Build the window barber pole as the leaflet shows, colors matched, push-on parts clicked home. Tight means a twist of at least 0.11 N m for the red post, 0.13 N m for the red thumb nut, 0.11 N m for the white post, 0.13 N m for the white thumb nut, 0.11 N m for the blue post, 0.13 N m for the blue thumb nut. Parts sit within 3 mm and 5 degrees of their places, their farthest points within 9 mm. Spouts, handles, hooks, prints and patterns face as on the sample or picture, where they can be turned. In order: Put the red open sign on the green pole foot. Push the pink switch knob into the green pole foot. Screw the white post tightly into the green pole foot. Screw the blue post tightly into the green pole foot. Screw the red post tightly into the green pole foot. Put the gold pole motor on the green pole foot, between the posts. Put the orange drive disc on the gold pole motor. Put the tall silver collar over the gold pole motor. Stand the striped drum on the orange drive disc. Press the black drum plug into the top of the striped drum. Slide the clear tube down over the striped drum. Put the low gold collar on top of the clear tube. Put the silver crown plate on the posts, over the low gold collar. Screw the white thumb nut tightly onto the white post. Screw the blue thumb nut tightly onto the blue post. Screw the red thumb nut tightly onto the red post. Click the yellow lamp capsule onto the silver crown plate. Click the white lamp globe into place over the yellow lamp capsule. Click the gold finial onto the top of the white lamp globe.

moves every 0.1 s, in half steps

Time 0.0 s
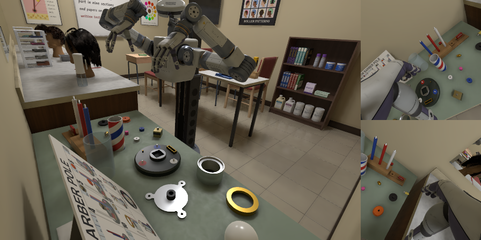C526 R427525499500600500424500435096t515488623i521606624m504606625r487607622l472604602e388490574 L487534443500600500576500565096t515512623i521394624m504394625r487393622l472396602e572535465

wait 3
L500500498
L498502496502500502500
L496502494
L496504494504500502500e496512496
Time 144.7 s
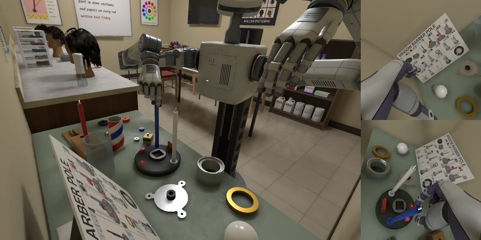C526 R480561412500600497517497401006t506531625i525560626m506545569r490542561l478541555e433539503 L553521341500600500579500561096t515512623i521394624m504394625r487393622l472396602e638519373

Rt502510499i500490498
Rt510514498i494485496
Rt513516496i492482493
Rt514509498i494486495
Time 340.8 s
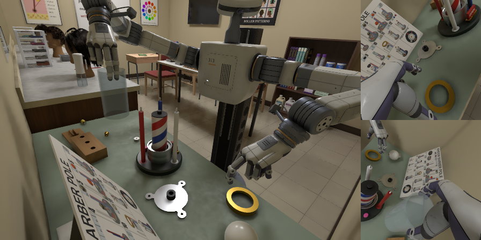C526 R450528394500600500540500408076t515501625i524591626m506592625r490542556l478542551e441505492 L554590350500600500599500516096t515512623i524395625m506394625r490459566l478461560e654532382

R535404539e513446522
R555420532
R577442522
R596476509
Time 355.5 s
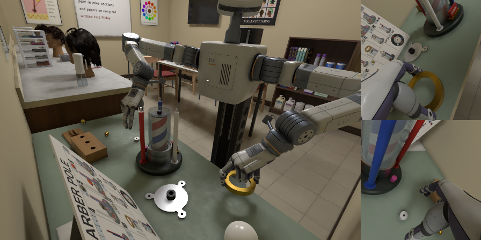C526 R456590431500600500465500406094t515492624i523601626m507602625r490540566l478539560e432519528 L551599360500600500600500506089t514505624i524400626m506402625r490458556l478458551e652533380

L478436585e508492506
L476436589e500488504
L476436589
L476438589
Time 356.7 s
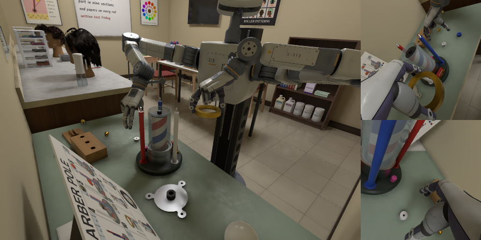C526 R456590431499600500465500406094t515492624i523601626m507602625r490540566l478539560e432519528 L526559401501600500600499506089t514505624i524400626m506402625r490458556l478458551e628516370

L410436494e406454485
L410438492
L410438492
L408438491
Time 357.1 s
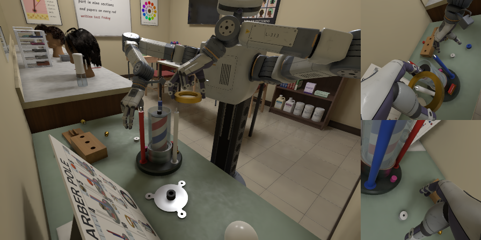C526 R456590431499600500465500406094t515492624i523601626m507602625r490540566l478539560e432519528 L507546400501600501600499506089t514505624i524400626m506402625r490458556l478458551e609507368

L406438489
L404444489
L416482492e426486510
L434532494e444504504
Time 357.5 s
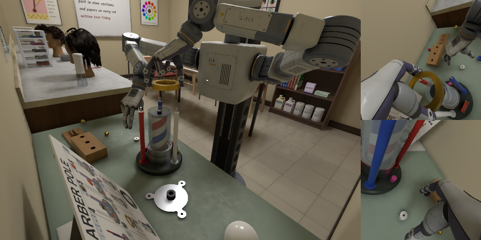C526 R456590431499600500465500406094t515492624i523601626m507602625r490540566l478539560e432519528 L489539398501600501600499506089t514505624i524400626m506402625r490458556l478458551e591502370

L462570495e470524495
L484582498e488534490
L498574500e500530490
L502552500
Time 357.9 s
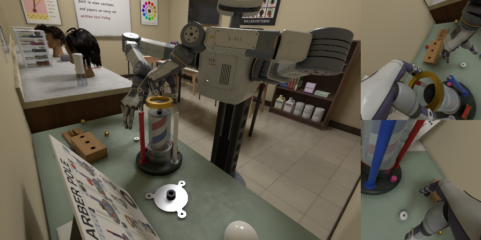C526 R456590431499600500465500406094t515492624i523601626m507602625r490540566l478539560e432519528 L486554398501600500600499506089t514505624i524400626m506402625r490458556l478458551e587507368

L502528500t501484502i499503501r499499499
hold
hold
hold
L500504500504500502500
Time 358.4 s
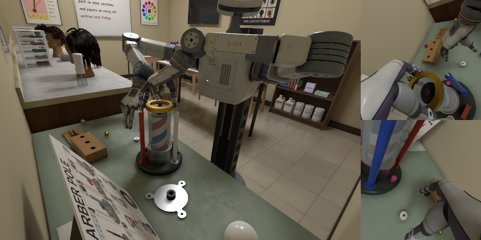C526 R456590431499600500465500406094t515492624i523601626m507602625r490540566l478539560e432519528 L486556398500600500600500506089t515504625i523399626m506402625r489457556l478458551e587509368

L500510498506500504500
L500514498506500502500
L500516498
L498516500t499485501i499504501m501510500
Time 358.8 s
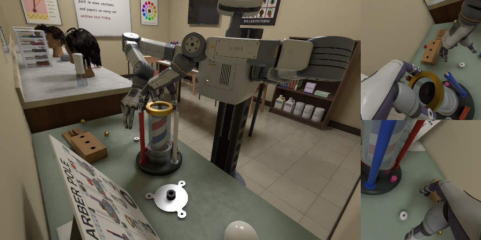C526 R456590431499600500465500406094t515492624i523601626m507602625r490540566l478539560e432519528 L486558397499600504600501506089t515504625i523399626m506402625r489457556l478458551e588511367

L498516502
hold
hold
L502502500
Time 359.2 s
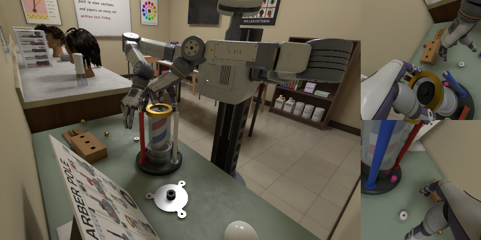C526 R456590431499600500465500406094t515492624i523601626m507602625r490540566l478539560e432519528 L486560398499600504600501506089t514504624i523399626m507402625r489457556l478458551e588512367

hold
hold
L500500498t500493501i500502500m500505500
L500498498502502500500t501500500i500501500m500501500
Lt500502500i500498499m500498500
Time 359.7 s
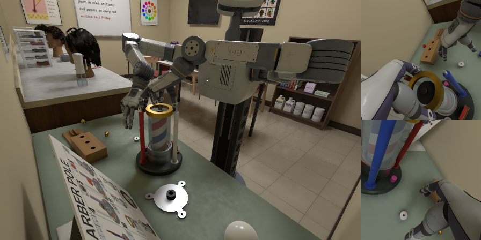C526 R456590431499600500465500406094t515492624i523601626m507602625r490540566l478539560e432519528 L486560397499600504600501505091t515506624i523400626m507401625r489457556l478458551e588512367

L500496500t500504500m500496500
L500486500t500507499i500497500m500493500r500501502l500501501
L500474500i500497500r501503503l500501503
L500462500t500503499r500502506
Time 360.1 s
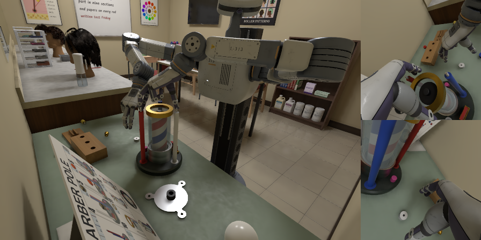C526 R456590431499600500465500406094t515492624i523601626m507602625r490540566l478539560e432519528 L486557397499600505600501505096t515512623i523396625m507394625r490459558l478459553e588512367

L500456500i500498500r500501504l501501505
L500460500e500478506
L500472500r500500502l500500503e500480506
L500486500r500500502l500500502
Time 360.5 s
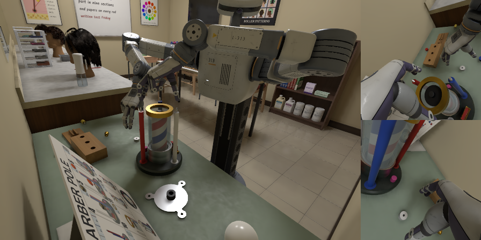C526 R456590431499600500465500406094t515492624i523601626m507602625r490540566l478539560e432519528 L486550397499600504600501505096t515513623i523395625m507394625r490460562l478460557e589508368

Lr500500502
Lr500500502
Lt501500500r500500502l501500501
Lr500500502
L508502494t500484502i501511501m499511500l501501501
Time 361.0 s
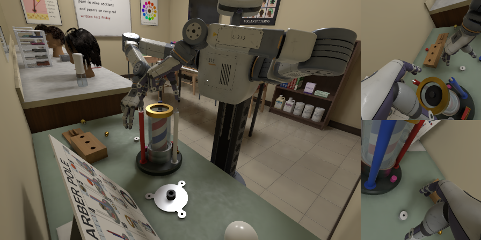C526 R456590431499600500465500406094t515492624i523601626m507602625r490540566l478539560e432519528 L486550397499600504600501505096t515512623i523396625m507394625r490460565l479460559e589507368

L522502485498502500500t500483502i501512501m499512500
L543500469t500485501i500511500m500512500
L563500452500504500500t500490500i500509499m500512500
L576506438500506498500t500489499i500510499m500512500
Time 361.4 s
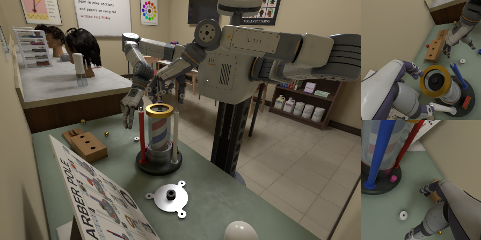C526 R456590431500600500465500406094t515492624i523601626m507602625r490540566l478539560e432519528 L496550390499600504600501503066t515493625i524412625m506411625r490460566l479461560e597510366

L574518430498506498500t500487500i500511500m500512500e582528494
L560536426498506500500t500490500i500512500m500512500e570530498
L538556427498506500500t500498500i500502500m500501500
L516572432498506498500t500500499i500503500m500503500
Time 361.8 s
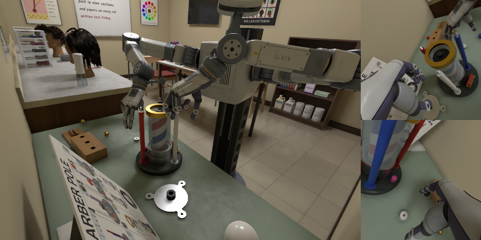C526 R456590431499600500465500406094t515492624i523601626m507602625r490540566l478539560e432519528 L506556377499600503600501499045t515482625i524423625m506422625r490460566l479461560e612517366

L498584436498506498500t500499500m500502500
L488588442498506500500t500493499i500506500m500506499r500500498l500500498
L482590443498506500500t500499500i500501500m500501500r500500501l500499500
L482588445498506500500t500494499i500504499m500503499r500500499l500500499e476534495
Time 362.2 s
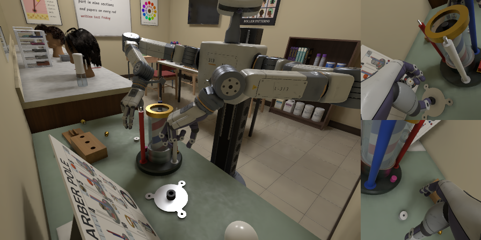C526 R456590431499600500465500406094t515492624i523601626m507602625r490540566l478539560e432519528 L504574365500600502600500495039t515479624i524426625m506425625r490460565l479461558e610526364

Re502492496 L479588447t500502500i500499500m500501500r500500501l500500501
L481586447498504500500i500500501
L483576456498504500500t500503501i500499501m500500501r500500501
L489566468
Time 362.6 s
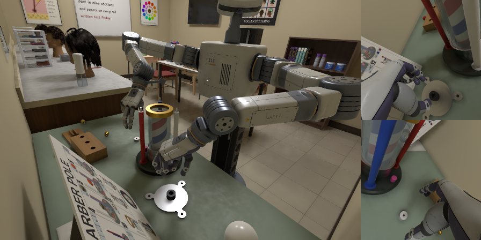C526 R456590431499600500465500406094t515492624i523601626m507602625r490540566l478539560e432518527 L500593353501600501600500491040t515481624i524426626m506426625r490460566l478461559e604533363

L493548482
L498530494
L500514500
L500504500500502500500
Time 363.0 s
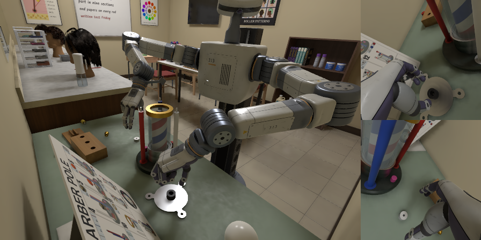C526 R456590431499600500465500406094t515492624i523601626m507602625r490540566l478539560e432518527 L500598352500600501600500491040t515481625i524426626m506426626r490460566l478461559e602537363

L500500500
hold
L500502500
L500514500
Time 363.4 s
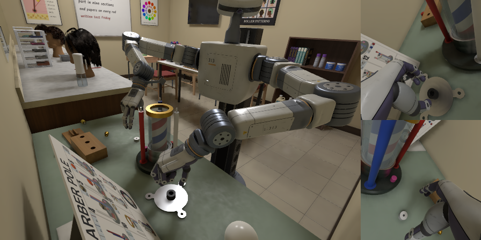C526 R456590431499600500465500406094t515492624i523601626m507602625r490540566l478539560e432518527 L500599352500600501600500490040t515481625i524426626m506426626r490460566l478461559e602537363

L498532500498498500500
L498544500
L498548500
L500544500
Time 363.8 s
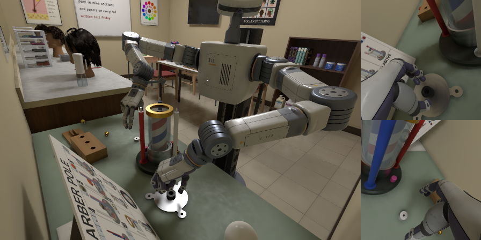C526 R456590431499600500465500406094t515492624i523601626m507602625r490540566l478539560e432518527 L499607352501600500600499491040t515481625i524426626m506426626r490460566l478461559e601541364

L500534502
L500518502
L500506500
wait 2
Lt500494500i500506500m500505500
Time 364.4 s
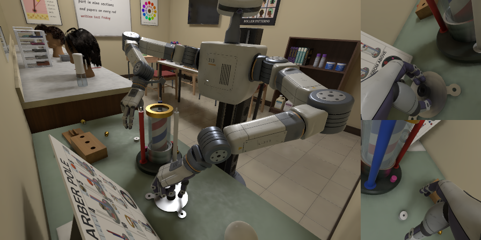C526 R456590431499600500465500406094t515492624i523601626m507602625r490540566l478539560e432518527 L499611352500600500600500491040t515481625i524426626m506426626r490460566l478461559e601543364

hold
Li500507500m500505500
Lt500495500i500507500m500506500
Lt500496500i500507500m500505500
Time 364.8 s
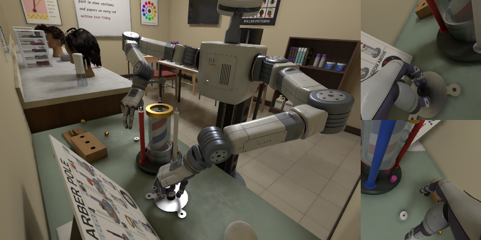C526 R456590431499600500465500406094t515492624i523601626m507602625r490540566l478539560e432518527 L499611352500600500600500491027t515475625i524434626m506432626r490460566l478461559e601543364

Lt500495500i500507500m500506500
Lt500501500i500502499m500506500
Lt500496499i499504499m500502499
Lt501489497i499506498m500503498r500500498l500500499
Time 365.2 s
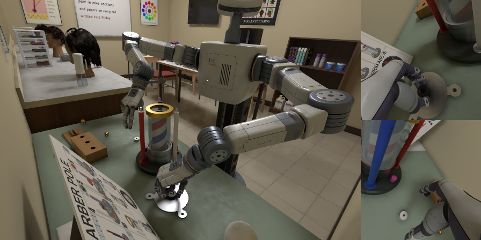C526 R456590431499600500465500406094t515492624i523601626m507602625r490540566l478539560e432518527 L499611352500600500600500491023t515475625i524438626m506437626r490460566l478461559e601543364

Lt501484496i499507498m500504497r500500497l501500497
hold
Li499508498m500505498r500500497l501499497
L500500500r500500497
Ll500500498
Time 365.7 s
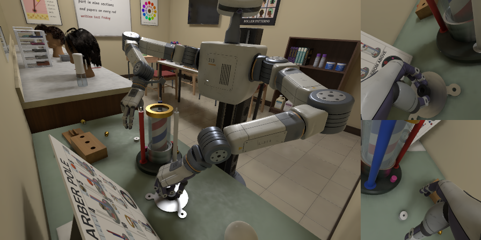C526 R456590431499600500465500406094t515492624i523601626m507602625r490540566l478539560e432518527 L499611352500600500600500491021t515473624i525438626m506436625r490460562l479460556e601543364

Lr500500497l500500498
hold
L500492500t502486497r500499497l500499498
L500472500
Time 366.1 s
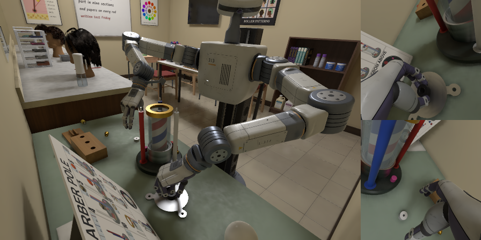C526 R456590431499600500465500406094t515492624i523601626m507602625r490540566l478539560e432518527 L500610352501600500600499491020t515472624i525438626m506436625r490460558l478460553e601543364

L498446500500498502500e510472498
L498420500500492502500t502486496i498508497m500506498r500499499l500499498e508458496
L500402500500488500500r500499499e510446496
L500390500500484500500t502484495i498509497m500507497
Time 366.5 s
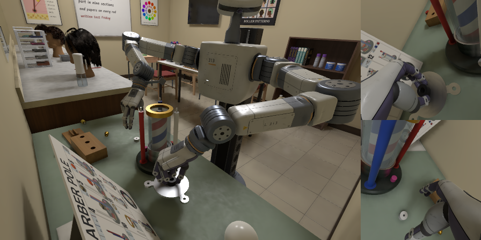C526 R456590431499600500465500406094t515492624i523601626m507602625r490540566l478539560e432518527 L499596352500600500600500496020t515472625i525438626m506436625r490459557l478459551e603535363

L500384500500484500500t502483495i498510497m499508497r500499499
L500382500500482500500t502482495
L500382500500482498500r499499499e502444504
L500382500500482498500i497511497e500440506
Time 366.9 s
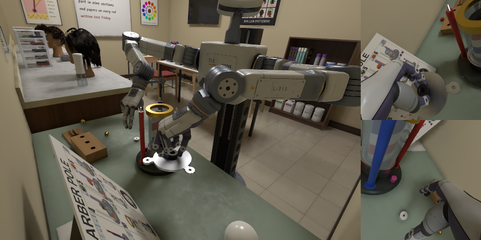C526 R456590431499600500465500406094t515492624i523601626m507602625r490540566l478539560e432518527 L499570352500600500600500510020t516472624i525438626m506437625r490458556l478458551e605525364

L498384506500482500500e498440508
L494386516500480500500
L487400538500478500500
L478420567500476500500
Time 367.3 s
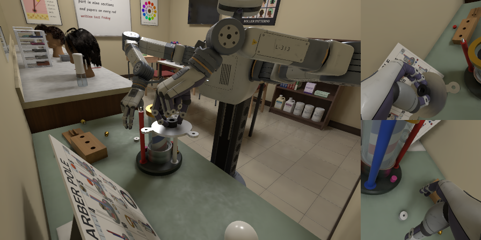C526 R456590431499600500465500406094t515492624i523601626m507602625r490540566l478539560e432518527 L498548357500600500597500524020t516472624i524438626m505437625r490457556l478458551e603513366

L471448591500478498500
L465474605500480498500e462452515
L463490611500480500500e454454517
L465498609500482500500e447460519
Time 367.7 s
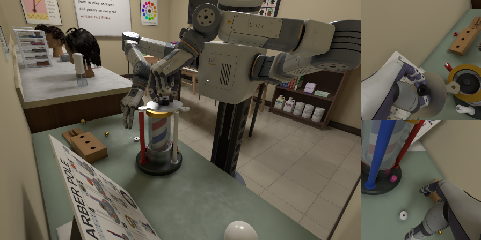C526 R456590431499600500465500406094t515492624i523601626m507602625r490540566l478539560e432518527 L492543375501600500593500537020t516472624i524438626m505437625r490457556l478458551e596504369

L467500605502484500500e441464520
L469506597502484500500e439468522
L476514577500486500500e449478519
L487526544e468496509
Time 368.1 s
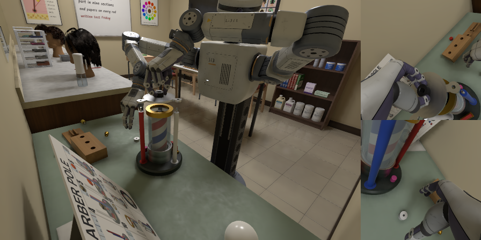C526 R456590431500600500465500406094t515492624i523601626m507602625r490540566l478539560e432518527 L485545396501600499588500547020t516472624i524438626m505437625r490457556l478458551e584497373

L496526514e488504502
L500516500502500500500t500482495r500499500
hold
hold
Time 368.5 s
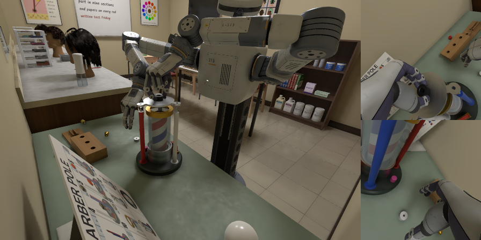C526 R456590431499600500465500406094t515492624i523601626m507602625r490540566l478539560e432518527 L485548397501600500588499548020t515472624i524438626m505437625r490457556l478458551e582498373

L500498502
hold
L502502502502504502500
L504506502504508504500
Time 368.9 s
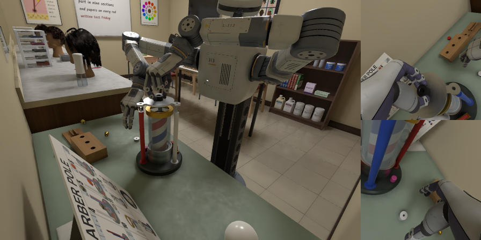C526 R456590431499600500465500406094t515492624i523601626m507602625r490540566l478539560e432518527 L485549397500600501589500546020t514472624i524438626m505437625r490457556l478458551e583498373

L504510502504508506500
L502514502502506504500
L502516504502504502500
L500518502
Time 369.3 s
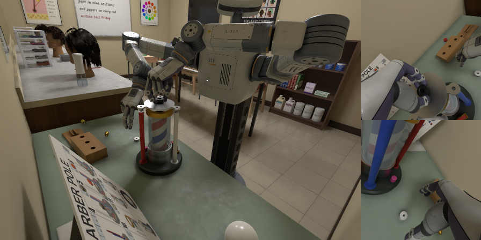C526 R456590431499600500465500406094t515492624i523601626m507602625r490540566l478539560e432518527 L486552398497600503590501543020t514472624i524438626m505437625r490457556l478458551e585501371

L500518500
L500518500
hold
hold
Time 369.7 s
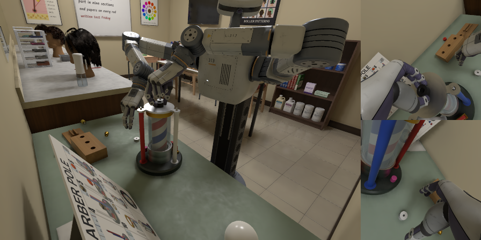C526 R456590431499600500465500406094t515492624i523601626m507602625r490540566l478539560e432518527 L485554398497600503590501543020t514472624i524438626m505437625r490457556l478458551e585503370

L500502500
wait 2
R500512500500496500500t500510500i500491500m500490500 L500500500t501490497i499506498m500504498
R498526500500492500500t500512500i500490500m500488500 L502498498500502500500t500499500i500501500m500501500
R498538500502490500500i500491499m500488500 Lt500502500i500498500m500498500
R500542500502492500500t500509499i500492499m500488500 Lt500504500i500496500m500496500
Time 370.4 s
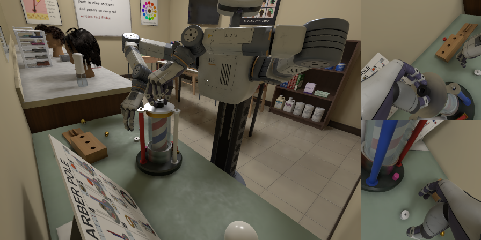C526 R456595431500600500469500405072t515504625i523591626m507590625r490540566l478539560e432520527 L486554397497600503591501542023t515474625i524437627m505436626r490457556l478458551e585503370

R500536500500494500500t500511500i500490500m500488500 Lt500508500i500488499m500491500r500501502l500501501
R500526500t500512500i500488500m500488500 L500496500t500509500i499487499m500490500r500502503l500501504
R500514500t500512500i500488500m500495500 L500478500t500505500i500492499m501494500r501503504l500501503
R500504500t500504500i500495500m500495500 L506460498t500501500i500498500r500501506l501501505
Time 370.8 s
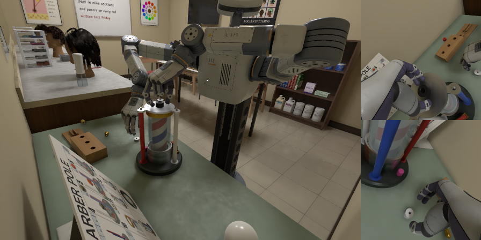C526 R456600431500600500472500404045t515517624i523577625m507577625r490540566l478539560e431523526 L486553397497600503591501542042t514482625i523424625m506426625r490459559l478460554e585502370

Rt500502500i500496500m500496500 L536460487500506500500r500500504
Rt500499500i500499500m500499500 L569472472500512500500i500501500r500500503l500500503e580500490
Rt500505499i500496499m500498499r500500499l501500499 L595486461500516498500r500500502l500500502
Rt500503500i500499500m500499500r501500500l501500500 L603494459500518498500r500500502
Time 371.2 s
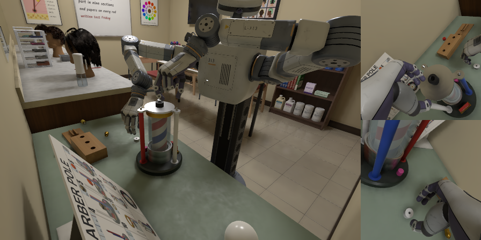C526 R456600431500600500472500404040t515519624i523573625m507574625r490540566l478539559e431523526 L497547393498600503593501536041t514481625i524425625m506426625r490459564l478460558e599502369

Rt500504500i500498500m500497500r500500499 L605502461498518498500r500500502
Rt500499500i500501500m500501500r500500501 L603506461498518500500l501500501
Rt500499500m499500500 L603512461498518498500e616542513
Rm500501500 L603518459500518498500e611546521
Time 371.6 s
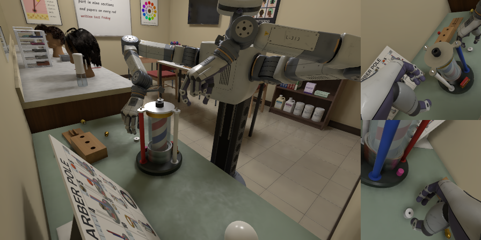C526 R456600431500600500472500404037t515521624i523573625m506573625r490540566l479539559e431523526 L519548384498600502597501523041t514481625i524426625m506426625r490459566l479460559e623511369

L601524461500518498500l500501501e605546529
L601528461498518498500
L599532463498518498500
L597536463498518498500
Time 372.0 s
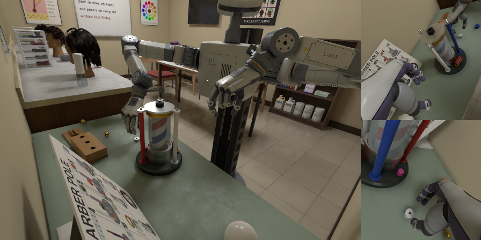C526 R456600431500600500472500404037t515521624i523573625m506573625r490540566l479539560e431523526 L539553377499600501599501511041t514481625i524426625m506426625r490459566l479461560e644521376

L591534465498518498500
L581530468498516498500
L559522476500512498500
L538516483500508498500
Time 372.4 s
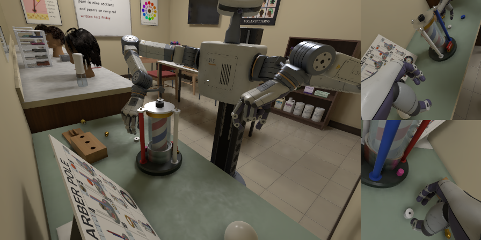C526 R456600431500600500472500404038t515521624i523573625m506573625r490540566l479539560e431523526 L554559371500600500600500501041t514481625i524426625m506426625r490459566l479461560e657529385

L518508493
L506502498
hold
hold
R500516500
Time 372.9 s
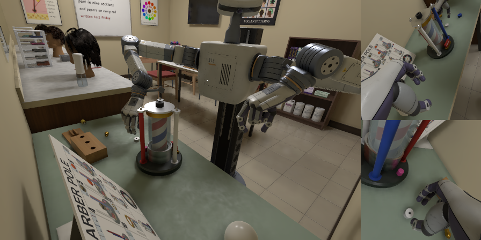C526 R456600431500600500472500404038t515521624i523573625m506573625r490540566l479539560e431523526 L558560369501600501600499498041t514481625i524426625m506426625r490459566l479461560e659530386

R502534498
R502546500
R500546498
R500540500
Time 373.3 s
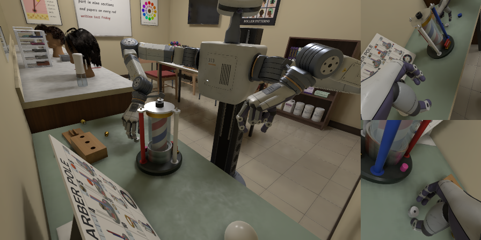C526 R456608431500600500472500404038t515521624i523573625m506573625r490540566l479539560e431527524 L558560369501600501600499499041t514481625i524426625m506426625r490459566l479461560e659530386

R500532500
R500518500
hold
hold
